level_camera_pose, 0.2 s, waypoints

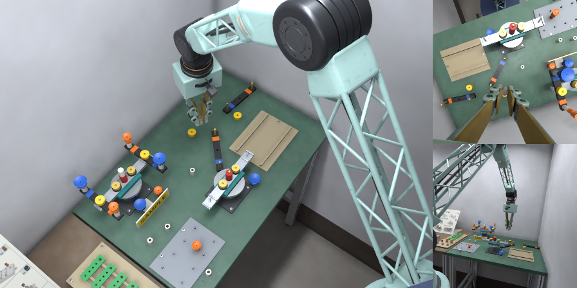R -68 1132 847, -1 100 2, -89 0 -45, 16. Base. Camera 1312, -1 84 55, 100 1 0
R483783462499600502411500455016 B500500500

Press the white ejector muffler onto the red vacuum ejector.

R490783448500600500414500448008
